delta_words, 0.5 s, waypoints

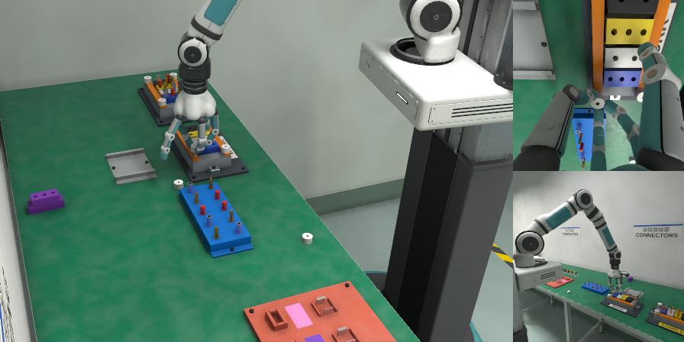R -124 801 1390, 0 100 0, 86 0 -52, 17, tips 0 -16 146, 90 -29 145, 9 13 146, -10 14 147, -90 -29 145. Base. Camera 884, 2 53 85, 100 -3 0

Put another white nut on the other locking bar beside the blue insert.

R down 9 close 15t500512494i500500500m493493495r508490493l501500500
